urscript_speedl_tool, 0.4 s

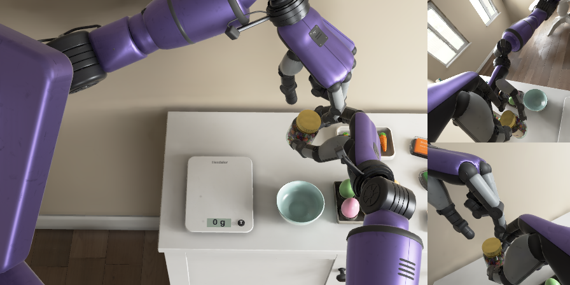R 221 1265 866, -66 58 47, 59 0 81, 57, tips 26 42 217, 42 127 219, 11 124 218, -17 74 98, -39 73 89. L 214 1160 871, 0 100 0, -81 0 59, 43, tips 26 -34 217, 26 -130 219, 11 -76 130, -17 -70 116, -37 -68 105. Camera 1405, -1 83 55, 100 1 0

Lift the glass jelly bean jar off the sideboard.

speedl(in_tool([0.000, 0.000, 0.000, 0.00, 0.00, 0.00]), a=5) # right
rq_move(191) # right
set_thumb([0.000, 0.000, 0.000]) # right
set_index([0.000, 0.000, 0.000]) # right
set_middle([0.000, 0.000, 0.000]) # right
set_ring([0.000, 0.000, 0.000]) # right
set_little([0.000, 0.000, 0.000]) # right
speedl(in_tool([0.002, 0.002, 0.037, -0.01, -0.02, 0.00]), a=5) # left
rq_move(190) # left
set_thumb([0.000, 0.000, 0.000]) # left
set_index([0.000, 0.000, 0.000]) # left
set_middle([0.000, 0.000, 0.000]) # left
set_ring([0.000, 0.000, 0.000]) # left
set_little([0.000, 0.000, 0.000]) # left
